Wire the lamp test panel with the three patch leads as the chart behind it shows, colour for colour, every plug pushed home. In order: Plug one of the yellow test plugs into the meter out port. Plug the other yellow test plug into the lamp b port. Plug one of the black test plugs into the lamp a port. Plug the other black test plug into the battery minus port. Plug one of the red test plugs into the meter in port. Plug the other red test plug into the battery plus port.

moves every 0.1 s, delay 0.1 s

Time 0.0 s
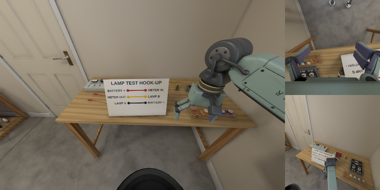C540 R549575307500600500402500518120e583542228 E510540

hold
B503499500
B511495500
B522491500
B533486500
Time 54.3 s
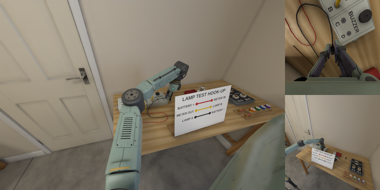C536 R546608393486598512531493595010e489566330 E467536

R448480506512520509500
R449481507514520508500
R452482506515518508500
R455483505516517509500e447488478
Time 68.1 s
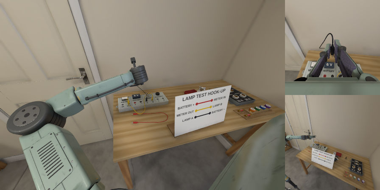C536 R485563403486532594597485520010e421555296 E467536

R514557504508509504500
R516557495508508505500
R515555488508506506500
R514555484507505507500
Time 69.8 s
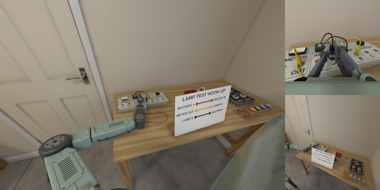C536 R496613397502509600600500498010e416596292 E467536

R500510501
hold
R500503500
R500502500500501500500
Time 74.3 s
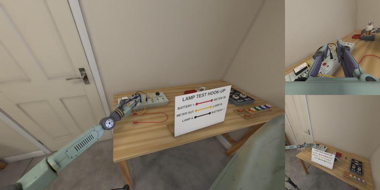C536 R487601379560499580579517440025e402601253 E467536

R496502495482512513500
R496503495482512515500
R496504495483511516500
R497505495484510517500
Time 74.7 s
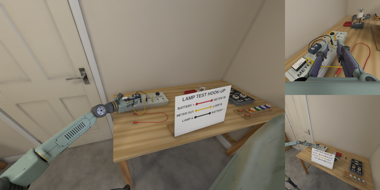C536 R485602377570529565564513425025e401589257 E467536

R498506495485510518500
R498506495486510519500
R498506495486510519500
R498507494487509520500
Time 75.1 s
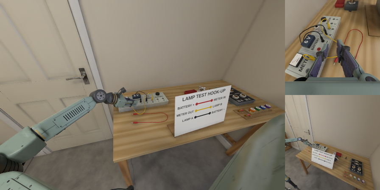C536 R484604375568555548551510415025e403571266 E467536

R499508494488509520500
R499509494489509521500
R500509494489510522500
R500510493491509522500
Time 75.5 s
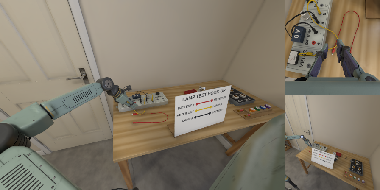C536 R483608373551583524535506406025e410555278 E467536

R500511493492509522500e521486527
R500512492492509523500e519500529
R501513493493509523500e517508529
R501515493495509522500e518505527
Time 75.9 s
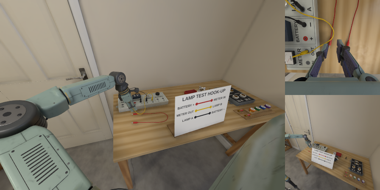C536 R483612370524597508520503402025e419548289 E467536

R501516493496508520500e519497522
R500516494497506516500e517495517
R500515495498505511500e511502513
R500510498499503506500e504506508
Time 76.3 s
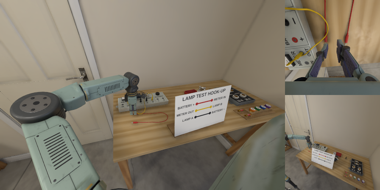C536 R483617367499600501509501400025e426548298 E467536

hold
hold
hold
hold
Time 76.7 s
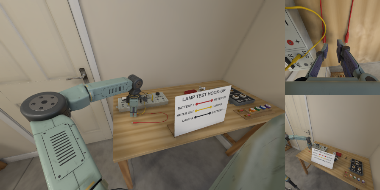C536 R483621366491600500506501400025e427550300 E467536

R500500500
R500501500
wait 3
R497501504
R494503509
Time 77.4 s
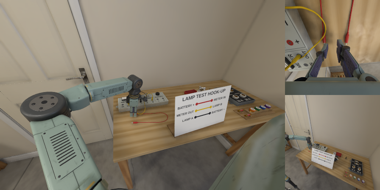C536 R483621366491600500506501400025e427550300 E467536

R490505513499499500500
R488507515
R491512513
R498517508
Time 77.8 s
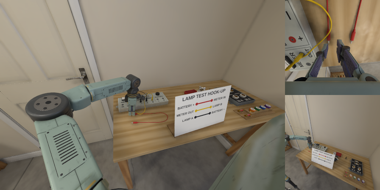C536 R479623371491600499507500400025e428552302 E467536

R508516504
R517511502
R521505501
R520502501
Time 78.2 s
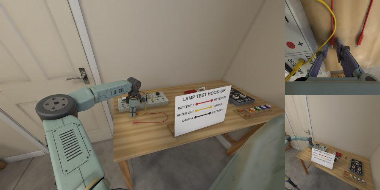C536 R482629373491600499507500400025e430556305 E467536

R516503501
R511505501
R506503501
hold
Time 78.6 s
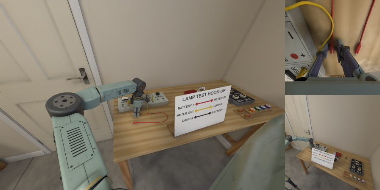C536 R488630374491600499507500400025e433556308 E467536

hold
hold
R501503500500500499474
hold
R501502500
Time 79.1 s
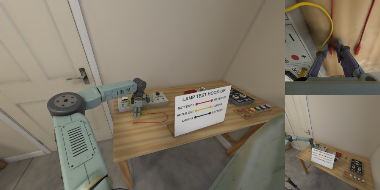C536 R489630374491600499506499400024e434556309 E467536

R500502501
hold
hold
hold
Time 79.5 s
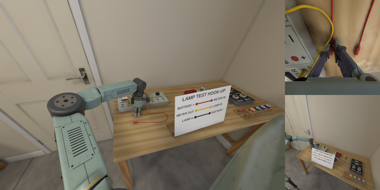C536 R489630374492600499506499400011e433557309 E467536

hold
R492496491
R485489481
R480479473501498497500
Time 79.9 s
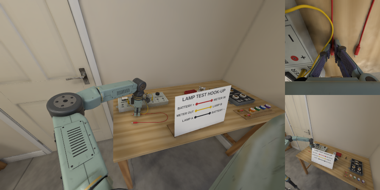C536 R488630373492600499506499400010e432556307 E467536

R481472472501497493500
R487471482503494487500
R495473496505492481500
R499477505507491477500
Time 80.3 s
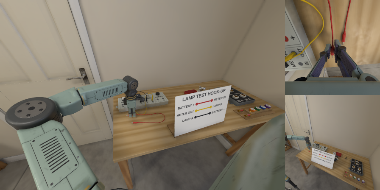C536 R481620363501600502511502401010e421552294 E467536

R499479508509491477500
R496479510510491477500
R493478512510491478500
R485476518509489478500
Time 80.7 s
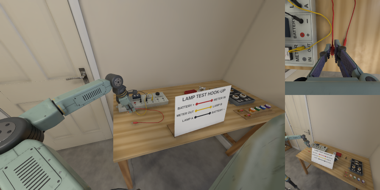C536 R480611365528595514524507403010e410560281 E467536

R476474524508488479500
R471479528508487479500
R472487527508487480500
R476496522508487480500
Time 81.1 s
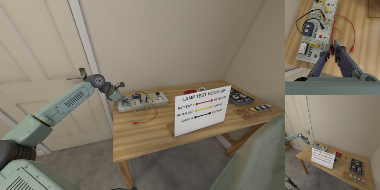C536 R471600375554577534544508411010e405572273 E467536

R481501518510487480500
R485505515512486480500
R486508512513486481500
R488511510513487482500
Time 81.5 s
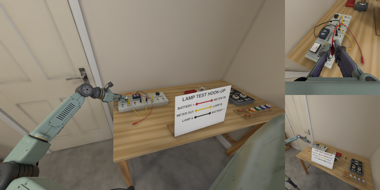C536 R463600383565553554562504421010e403590265 E467536

R489513509514487483500
R492515508514488485500
R493517507514489487500
R496520506511492490500
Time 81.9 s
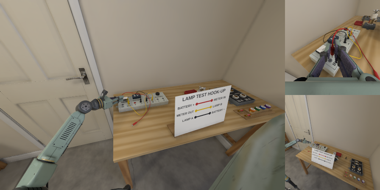C536 R458605387563525574576501435010e406612255 E467536

R498519505507494493500
R500512502503497497500
R500505500
hold
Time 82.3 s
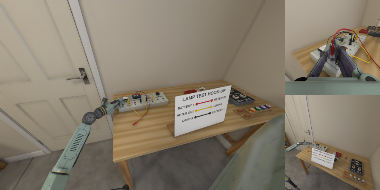C536 R457612389558509581581500442010e414627252 E467536

R500500500500500500500
hold
R501502500
R502504500
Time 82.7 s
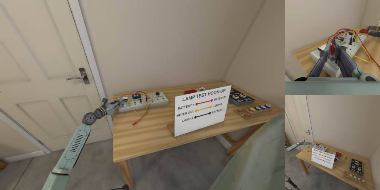C536 R457612389558509581582500442010e414628251 E467536

R502508501
R501510500
R500508500
hold
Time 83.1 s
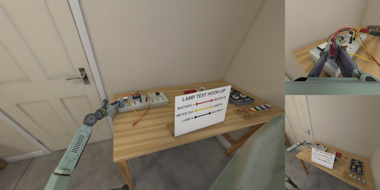C536 R458615389558509581582500442010e415629251 E467536

hold
R500506500
R500511500
R500513501
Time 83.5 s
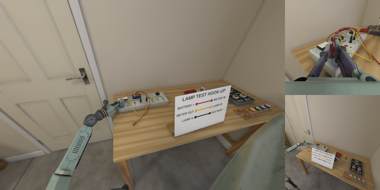C536 R458616389558509581582500442010e416630251 E467536

R500514501
R500516501
R501515501
R501515501
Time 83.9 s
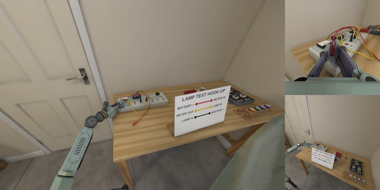C536 R457618389558507582582500442010e418633251 E467536

R501513501
R501506501
R501499501
R501498501
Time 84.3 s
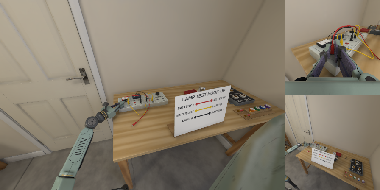C536 R457619389557507582582500442011e418634251 E467536

hold
hold
R500499500501500500535
R500499499
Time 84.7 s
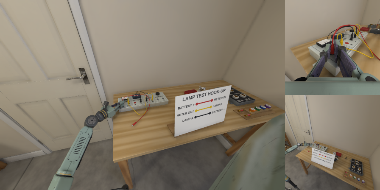C536 R458619389558509581582500442010e416631251 E467536

hold
R498500497
R493498491
R489492483499500501500
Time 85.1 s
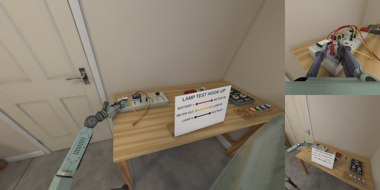C536 R457618388558509581582500442033e417632250 E467536

R493481481495502504500
R501473481490503507500
R510476483486505512500
R516484485483505515500
